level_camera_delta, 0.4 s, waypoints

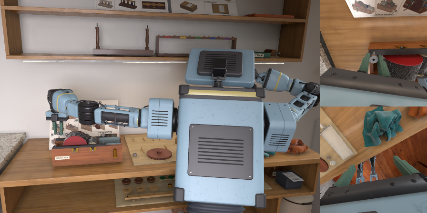R 495 374 1455, 0 100 0, 100 0 -10, 110. L -550 506 1414, 0 100 -1, 100 0 -5, 22. Base. Camera 654, 1 24 97, 100 -2 0

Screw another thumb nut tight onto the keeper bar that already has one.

R500500500 L500505502500501500478 B500500500
